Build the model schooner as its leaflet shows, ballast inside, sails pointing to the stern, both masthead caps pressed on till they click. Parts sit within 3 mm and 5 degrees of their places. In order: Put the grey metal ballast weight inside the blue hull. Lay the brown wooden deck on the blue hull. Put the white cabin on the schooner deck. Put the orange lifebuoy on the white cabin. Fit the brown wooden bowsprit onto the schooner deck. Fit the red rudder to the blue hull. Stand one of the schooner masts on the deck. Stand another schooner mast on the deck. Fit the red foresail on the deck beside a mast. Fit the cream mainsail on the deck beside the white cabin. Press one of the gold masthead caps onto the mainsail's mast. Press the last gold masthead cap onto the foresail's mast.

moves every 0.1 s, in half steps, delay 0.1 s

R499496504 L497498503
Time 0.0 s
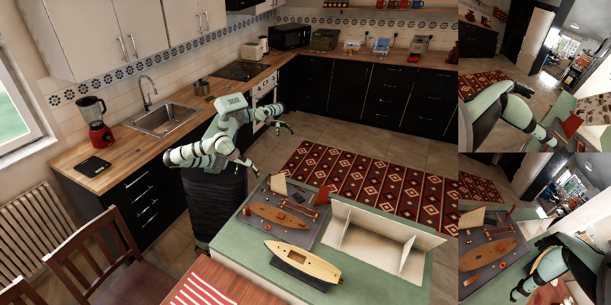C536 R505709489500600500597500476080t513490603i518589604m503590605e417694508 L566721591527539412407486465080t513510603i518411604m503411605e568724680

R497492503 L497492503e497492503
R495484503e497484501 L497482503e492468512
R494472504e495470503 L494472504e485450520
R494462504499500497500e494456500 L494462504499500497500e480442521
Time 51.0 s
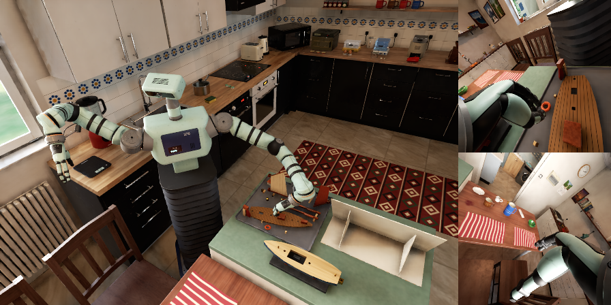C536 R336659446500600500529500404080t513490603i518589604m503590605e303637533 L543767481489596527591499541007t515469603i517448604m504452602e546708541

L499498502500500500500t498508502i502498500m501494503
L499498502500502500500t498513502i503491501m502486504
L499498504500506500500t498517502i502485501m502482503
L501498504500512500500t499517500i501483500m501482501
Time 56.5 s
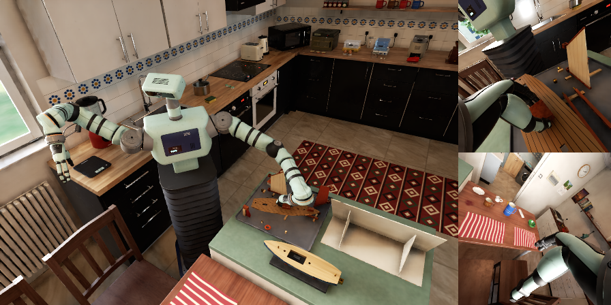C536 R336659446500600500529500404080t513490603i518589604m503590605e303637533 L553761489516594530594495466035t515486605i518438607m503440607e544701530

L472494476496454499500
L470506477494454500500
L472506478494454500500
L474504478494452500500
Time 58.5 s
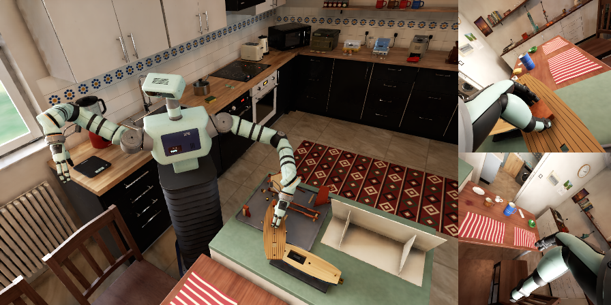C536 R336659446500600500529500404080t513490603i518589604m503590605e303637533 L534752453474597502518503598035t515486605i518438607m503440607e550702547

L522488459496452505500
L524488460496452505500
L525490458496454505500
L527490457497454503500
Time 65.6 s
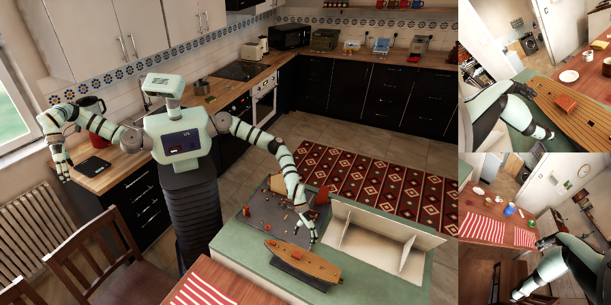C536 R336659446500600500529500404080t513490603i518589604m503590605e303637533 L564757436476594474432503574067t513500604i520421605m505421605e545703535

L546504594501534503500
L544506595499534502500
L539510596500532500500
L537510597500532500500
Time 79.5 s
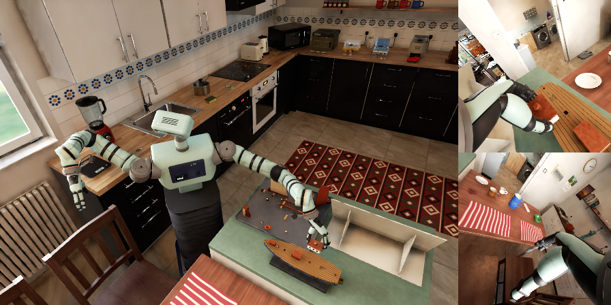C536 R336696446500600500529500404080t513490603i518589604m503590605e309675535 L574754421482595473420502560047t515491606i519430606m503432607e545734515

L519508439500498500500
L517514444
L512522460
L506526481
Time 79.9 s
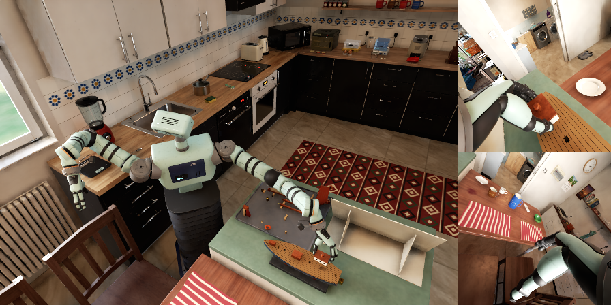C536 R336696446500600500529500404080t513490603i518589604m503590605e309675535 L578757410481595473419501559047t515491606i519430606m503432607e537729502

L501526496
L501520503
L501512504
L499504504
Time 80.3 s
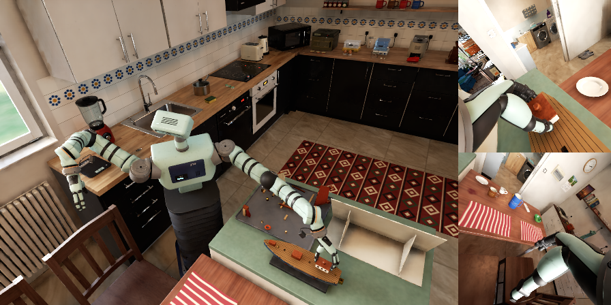C536 R336696446500600500529500404080t513490603i518589604m503590605e309675535 L579763407482595473419502559047t515491606i519430606m503432607e533728498

hold
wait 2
L499498504
hold
L497496503504500495500
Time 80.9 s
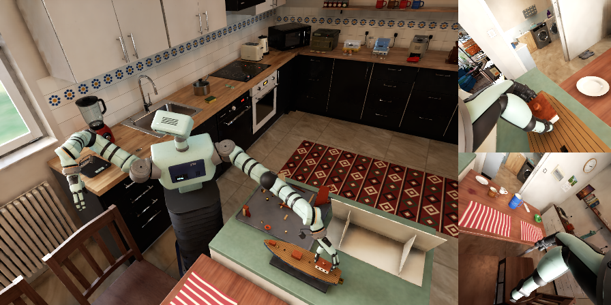C536 R336696446500600500529500404080t513490603i518589604m503590605e309675535 L579764407483595473419502559047t515491606i519430606m503432607e533728498

L497496503508500488500
L496496501510500484500
L496496501513500481500
L495498503514498477500
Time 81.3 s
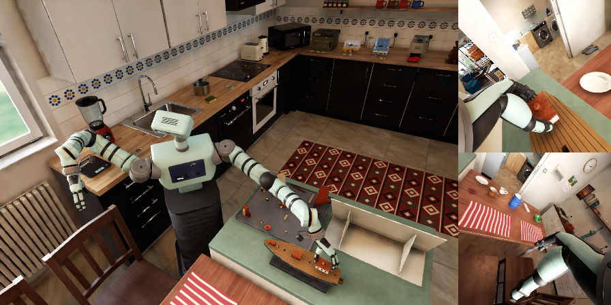C536 R336696446500600500529500404080t513490603i518589604m503590605e309675535 L578763406493598480420506559047t515491606i519430606m503432607e531727496

L491500501514498471500
L491502501510500476500
L497504503
L499504504501500498500
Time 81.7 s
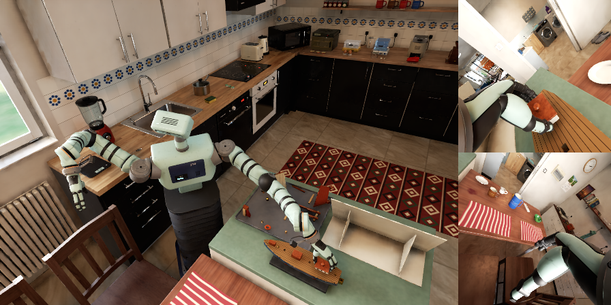C536 R336696446500600500529500404080t513490603i518589604m503590605e309675535 L578764406509599488421514560047t515491606i519430606m503432607e530729496

L495500503
L493498502
L491496501
L494496504496500507500
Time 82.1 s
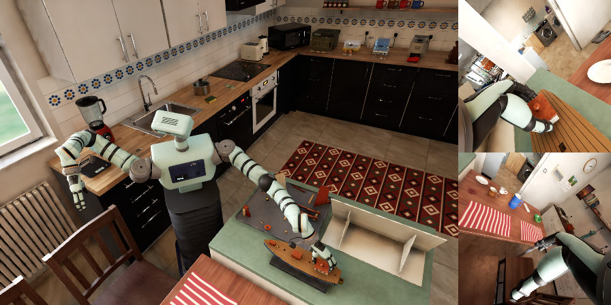C536 R336696446500600500529500404080t513490603i518589604m503590605e309675535 L577765406509599488421515559047t515491606i519430606m503432607e530730496

L500498506492500516500
L504498508490500522500
L506500506489502526500
L504502506493502521500
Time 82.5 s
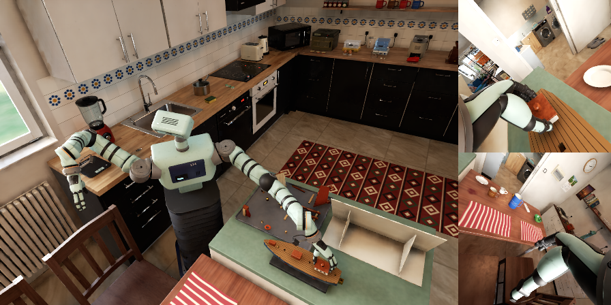C536 R336696446500600500529500404080t513490603i518589604m503590605e309675535 L578766406494598481420506559047t515490606i519430606m503431607e531729497

L503500505497500509500
L503502505
hold
L501500504
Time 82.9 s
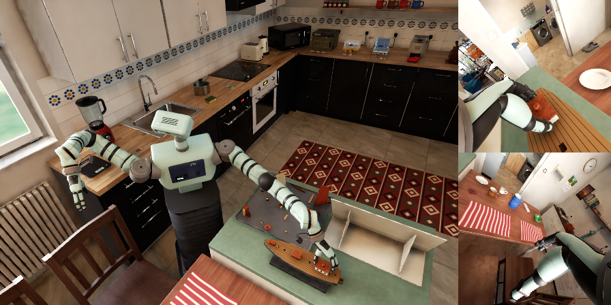C536 R336696446500600500529500404080t513490603i518589604m503590605e309675535 L578766406490597480419504559047t515491606i519430606m503431607e530728496

hold
hold
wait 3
L500496506
hold
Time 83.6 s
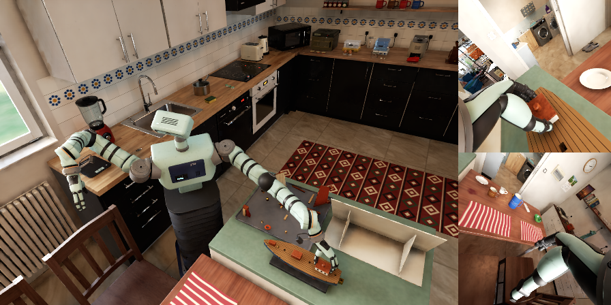C536 R336696446500600500529500404080t513490603i518589604m503590605e309675535 L578767407490597480419504559047t515491606i519430606m503431607e530728496

L498496506
hold
L499496504
Lt500480498i500513499m500509499
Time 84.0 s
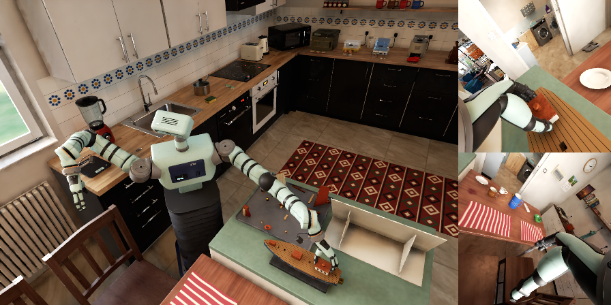C536 R336696446500600500529500404080t513490603i518589604m503590605e309675535 L578766407490597480419504559047t515491606i519430606m503431607e531728496

Lt500493500i500504500m500503500
Lt500501500i500499500m500499500
Li500499500
hold
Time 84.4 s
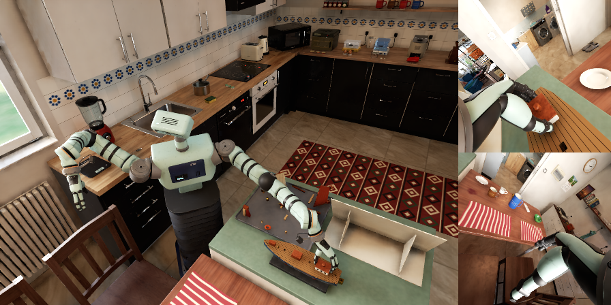C536 R336696446500600500529500404080t513490603i518589604m503590605e309675535 L578766407490597480419504559051t515493606i519428606m503430607e531728496

hold
hold
L498492506
L500486506
L501474509
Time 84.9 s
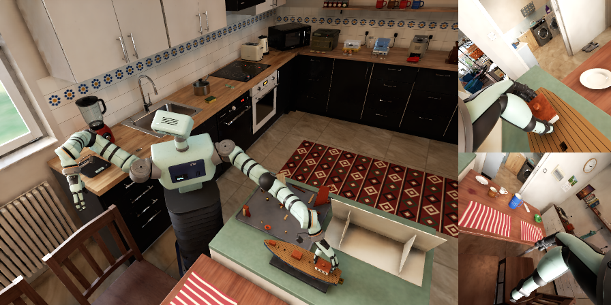C536 R336696446500600500529500404080t513490603i518589604m503590605e309675535 L579765407490597480419504559052t515493606i519427606m503430607e531728497

L502464511i500501500
L501452517t500498500
L499442523497502501500i500502500
L493436533497506501500t500497501m500501499
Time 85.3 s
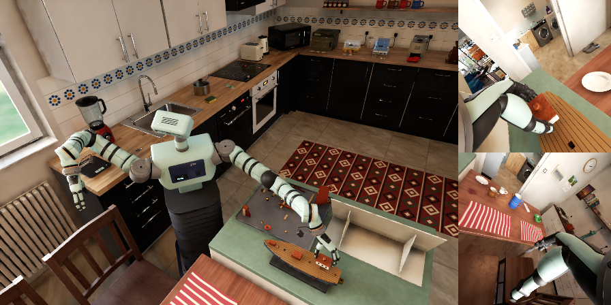C536 R336696446500600500529500404080t513490603i518589604m503590605e309675535 L579756410490597479420504559052t515493606i519428606m503430607e535727501

L486430546497512503500e543498546
L481426557498516506500
L476426566500516506500t498509498i501499499m502503498
L472428571499518508500t498503499i501501500m502506498
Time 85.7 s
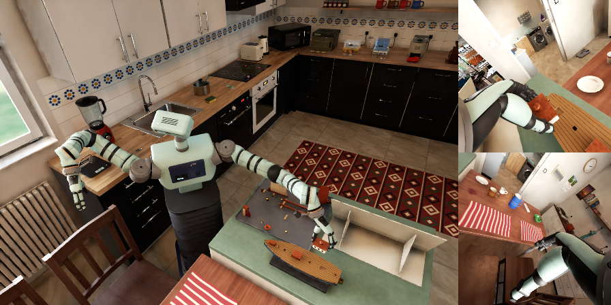C536 R336696446500600500529500404080t513490603i518589604m503590605e309675535 L575741421486597479426504567053t514495607i519428606m504430606e545727513

L471430573501520511500t499493500i500504500m502508498
L468434576504520512500t500489500m501499500
L467440579504520512500t500503499i500494500m500488501
L466448581502522513500
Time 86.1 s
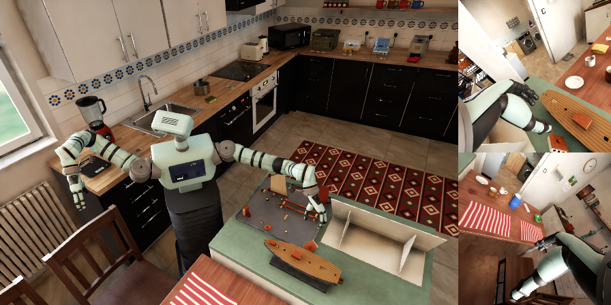C536 R336696446500600500529500404080t513490603i518589604m503590605e309675535 L569728435478596482435499576045t513490606i519431606m505434605e550725522

L464458587499522516500
L462474593494520517500t500503499
L462490595490520516500
L460504594490522518500e510522596
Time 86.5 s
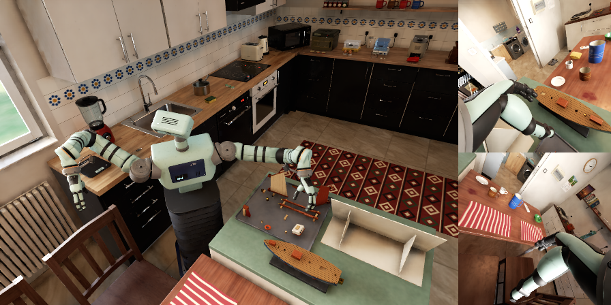C536 R336696446500600500529500404080t513490603i518589604m503590605e309675535 L559721457465592482449497586062t513498605i520423606m505423606e557723545

L458514591490522518500e501542585
L462524582490520516500
L466528575493518515500
L472524564496516511500
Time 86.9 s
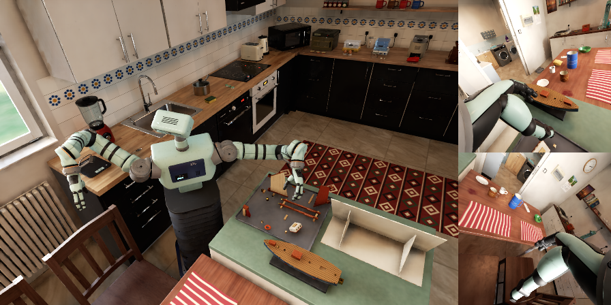C536 R336696446500600500529500404080t513490603i518589604m503590605e309675535 L551726475453586480462500592062t513498605i520423606m505423606e556735562

L475520555497514509500
L479516544497510508500
L482512534499508508500e490530518
L488506523500506506500e493520508
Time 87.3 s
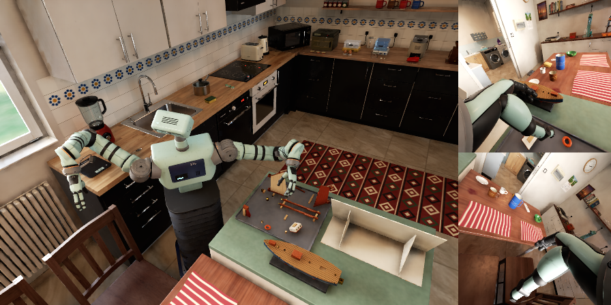C536 R336696446500600500529500404080t513490603i518589604m503590605e309675535 L546730485447583482469500595062t513498605i520423606m505423606e553743569

L493504515499504502500e496510507
L496500507499504502500
hold
L499496502500500500500
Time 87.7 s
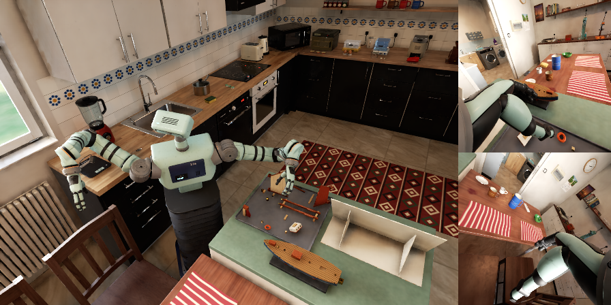C536 R336696446500600500529500404080t513490603i518589604m503590605e309675535 L545731486445582483471500596062t513498605i520423606m505423606e552744570

hold
hold
R499490504 L499490504e502478513
R498478506e497484503 L499478504e503452528
R498468506498500499500e492470504 L498466506e500436530
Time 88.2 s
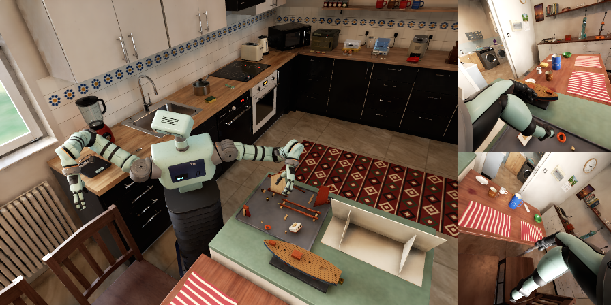C536 R336696446500600500529500404080t513490603i518589604m503590605e309675535 L545730486445582483471500596062t513498605i520423606m505423606e552742572

R496458505e491460501 L496456505e499428527
R496450505e492454497 L497450503e500424523
R499446502e493454496 L499446502498500499500e500424519
R500454500e492456497 L500452500e499434515
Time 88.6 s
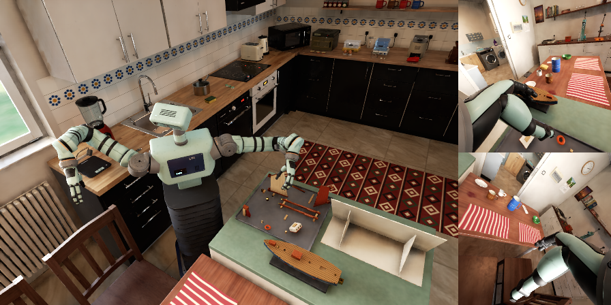C536 R336685447500600499529499404080t513490603i518589604m503590605e307664535 L545720487445582483471501596062t513498605i520423606m505423606e553722578

R500460500e494458500 L500458500e498442512
R500458500e494460500 L499458502e499444510
R499456502e494460498 L499456502e499444508
R497460501e494460500 L499460502e500448506
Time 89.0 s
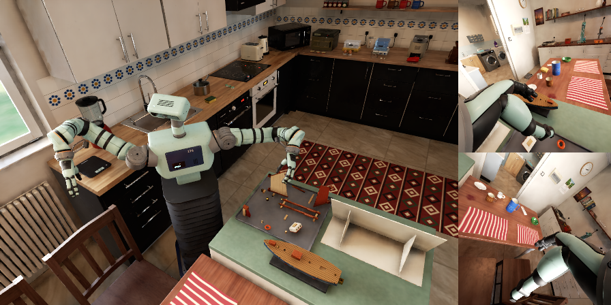C536 R336677447500600499529500404080t513490603i518589604m503590605e306657534 L545711487445582482471501596062t513498605i520423606m505423606e553712580

R497460501e494460498 L497460501e498448506
R500460500e494460498 L497460501e498450506
R500460500e494460498 L500460500e498450506
R500460500e494460498 L500460500e499448504
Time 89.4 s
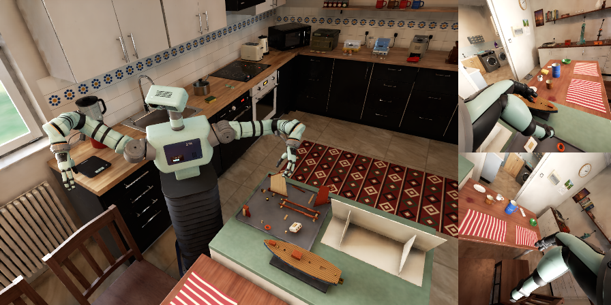C536 R336667447500600499529499404080t513490603i518589604m503590605e305646534 L545702487445582482471501596062t513498605i520423606m505423606e552698582

R500458500e496458499 L500458500e499446504
R498458499e497458497 L500456500e499446504
R498460499e497458497 L500458500502500501500e499448504
R500460500e497458497 L500458500e499448504
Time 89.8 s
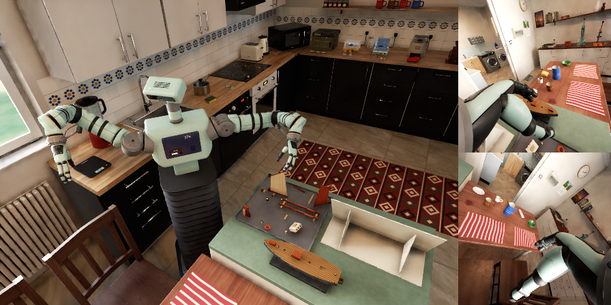C536 R336658447500600499529499404080t513490603i518589604m503590605e304637533 L545693487445582483471501596062t513498605i520423606m505423606e552686583

R500460500500500500500e497458497 L498460499e498448506
R498466499e498458499 L498466499e497452508
R498476499e497464501 L500476500e498462506
R500488500 Le499482502
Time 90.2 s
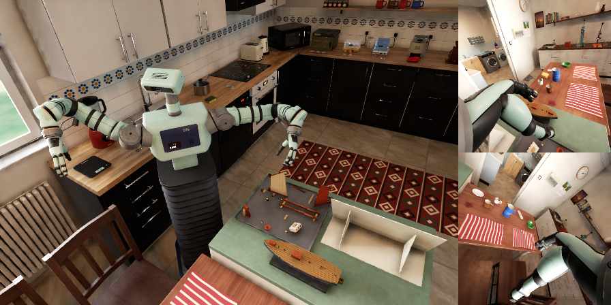C536 R336651446500600500529500404080t513490603i518589604m503590605e303628533 L545685487445582483471500596062t513498605i520423606m505423606e552675584

hold
hold
hold
hold
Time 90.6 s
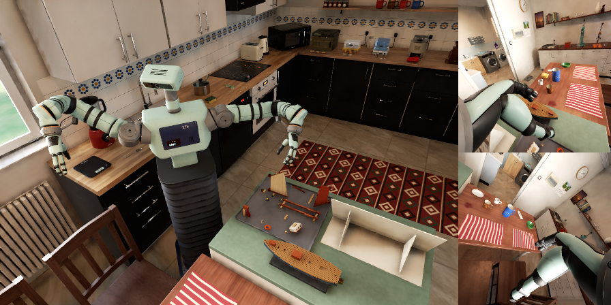C536 R336650446500600499529499404080t513490603i518589604m503590605e303628533 L545685487445582483471500596062t513498605i520423606m505423606e552675584

hold
R500500500502500501500
R503512492503498503500
R510530478506494508500
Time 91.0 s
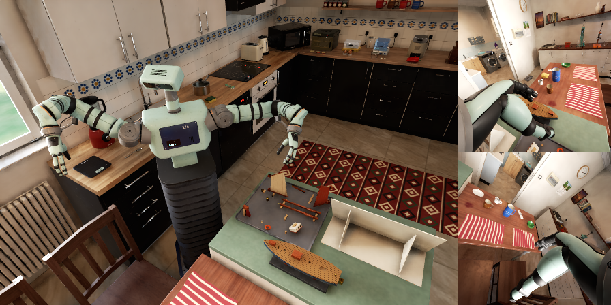C536 R336651446499600500530501404080t513490603i518589604m503590605e303628533 L545685487445582483471500596062t513498605i520423606m505423606e552675584

R518554466508490513500
R524576455510486514500e485534425
R530596449509484516500e480554411
R534614448506484515500
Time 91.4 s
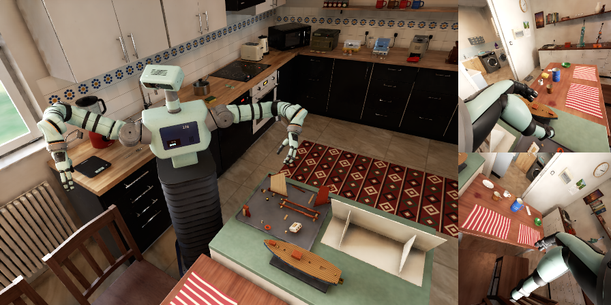C536 R341668437487599508538512408080t513490603i518589604m503590605e300635516 L545685487445582483471500596062t513498605i520423606m505423606e552675584

R537626453503484510500
R536634462501486504500e487614420
R536638470498492499500e488642435
R530636481494500494500e493656459
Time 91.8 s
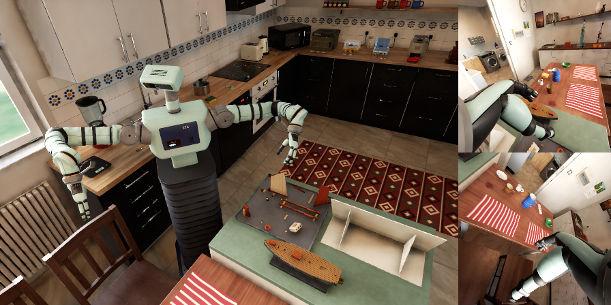C536 R348694428482598509546516413080t513490603i518589604m503590605e297652501 L545685486445582483471500596062t513498605i520423606m505423606e552675584

R520628492491508489500e499660489
R504620501490518486500e504660518
R488612511490528486500e511654544
R473600518489534488500e519642563
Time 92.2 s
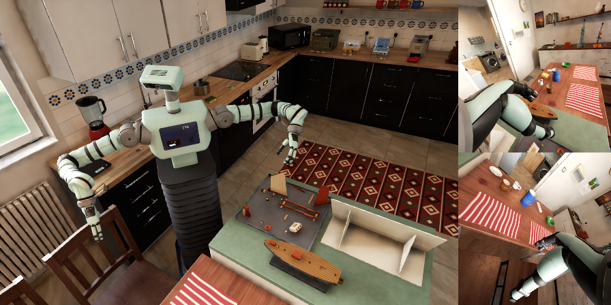C536 R351726426493600504536506407080t513490603i518589604m503590605e298695501 L545685486445582483471500596062t513498605i520423606m505423606e552675584

R461586527491538490500e524620574
R453576533494540494500e527598577
R451562532497536497500e527576570
R456546529498530499500e522554558 L499496502
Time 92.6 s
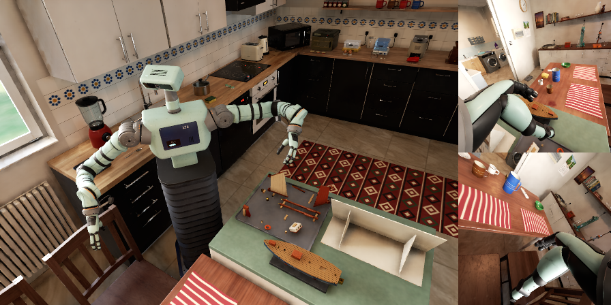C536 R341743432500600500508500400080t513490603i518589604m503590605e303717517 L545685487445582483471500596062t513498605i520423606m505423606e552675584

R466532524499522502500e517534544
R482516515499512502500e511518525
R494504504
hold
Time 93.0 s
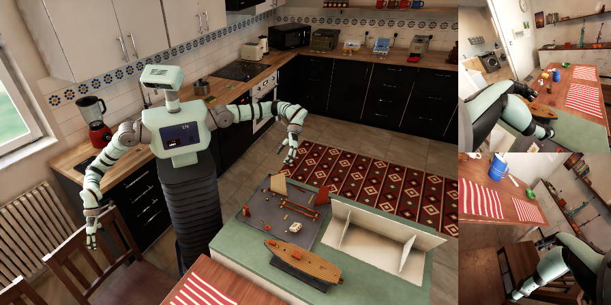C536 R337748436500600500498500400080t513490603i518589604m503590605e306722524 L545685487445582483471500596062t513498605i520423606m505423606e552675584

R500498500500500500500
hold
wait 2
R499494502
hold
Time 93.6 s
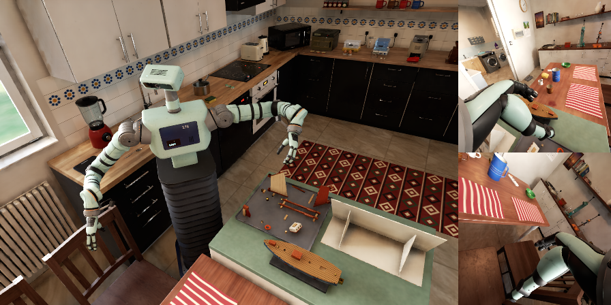C536 R337748436500600500498500400080t513490603i518589604m503590605e305721523 L545685487445582483471500596062t513498605i520423606m505423606e552675584

R497496501
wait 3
B500500502
B500500506
B500500512
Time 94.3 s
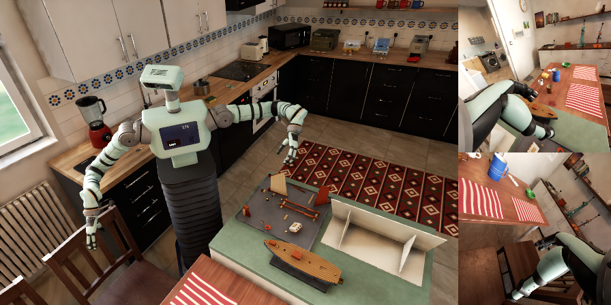C536 R337748435500600500498500400080t513490603i518589604m503590605e306721523 L545685487445582483471500596062t513498605i520423606m505423606e551675585

B500500518
B500500524
B500500530
B500499535
